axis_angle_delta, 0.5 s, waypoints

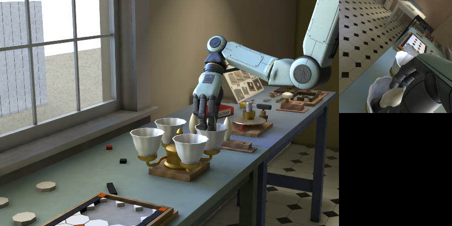R 424 -210 956, 1 0 -100, 48 88 0, 36, tips 19 29 148, 30 83 150, 8 84 150, -13 48 80. Base. Camera 712 1388 1377, -9 -97 -23, -100 10 0

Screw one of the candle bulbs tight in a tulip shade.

position: -0.1 0.1 0.0; rotation: 0.10 0.99 0.12 0.5; gripper: 2.9; thumb: 0.1 0.4 0.0; index: 0.0 -0.5 0.0; middle: 0.0 -0.4 0.0; ring: 0.0 0.0 -0.1
base: 0.0 0.0 0.0
